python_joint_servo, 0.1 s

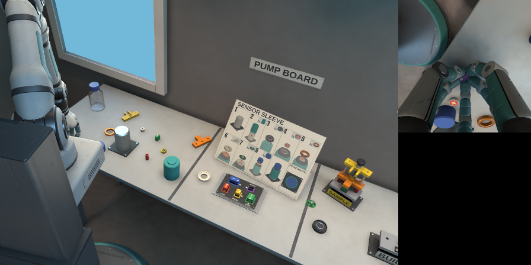R joints -29 39 129 0 12 61, 392 182 782, 0 0 -100, 84 -54 0, 9, tips 0 -12 146, 14 -4 146, 7 10 145, -6 11 146, -14 -3 145. Torso joints 703. Base. Camera -483 -491 1754, 74 11 -67, 21 -98 6
arm.servo_j([-0.500, 0.675, 2.248, 0.003, 0.215, 1.064])
arm.gripper.move(0.009)
arm.move_thumb(0.000, -0.012, 0.146)
arm.move_index(0.014, -0.004, 0.146)
arm.move_middle(0.007, 0.010, 0.145)
arm.move_ring(-0.006, 0.011, 0.146)
arm.move_little(-0.014, -0.003, 0.145)
torso.move(0.703)
base.move(0.000, 0.000, 0.000)

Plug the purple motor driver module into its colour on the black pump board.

arm.servo_j([-0.500, 0.672, 2.249, 0.003, 0.217, 1.065])
arm.gripper.move(0.017)
arm.move_thumb(0.000, 0.011, 0.129)
arm.move_index(-0.018, 0.005, 0.120)
arm.move_middle(-0.010, -0.015, 0.122)
arm.move_ring(0.010, -0.016, 0.121)
arm.move_little(0.018, 0.005, 0.120)
